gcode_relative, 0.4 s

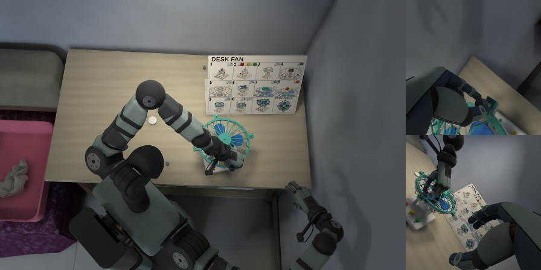R 458 -329 310, 14 36 -92, 33 86 39, 52, tips 13 7 105, 20 72 105, 6 72 105, -8 34 55. L 417 -97 191, -1 1 -100, -64 77 1, 5, tips 12 -27 105, 13 -51 105, 5 -37 55, -9 -35 49. Base. Camera -7 -260 1580, 29 23 -93, 71 -70 5

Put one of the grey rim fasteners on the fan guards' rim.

T1 G91 G1 X0.0 Y0.0 Z0.0 A0.0 B0.0 C0.0 S52.2
T2 G91 G1 X0.1 Y-0.5 Z-9.4 A0.0 B0.0 C0.0 S0.0
